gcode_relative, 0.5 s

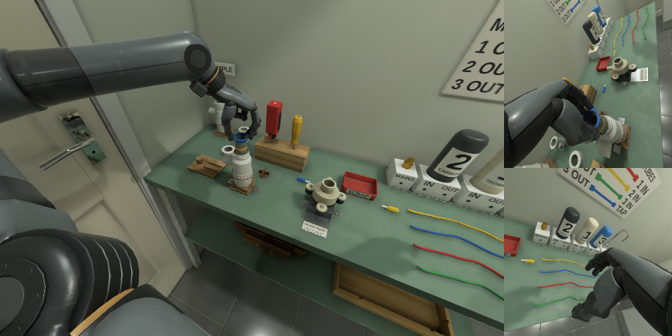R 480 -267 233, 0 0 -100, 87 -49 0, 74, tips 17 1 123, 28 92 125, 6 92 124, -13 40 67. L 506 288 205, -2 2 -100, -75 66 3, 35, tips 17 -19 124, 26 -71 125, 6 -71 124, -13 -42 56. Base. Camera 124 41 483, 65 37 -66, 49 -87 0

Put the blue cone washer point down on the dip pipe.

T1 G91 G1 X0.0 Y0.0 Z0.0 A0.0 B0.0 C0.0 S73.7
T2 G91 G1 X-0.2 Y0.8 Z-26.9 A0.0 B0.0 C0.0 S20.7
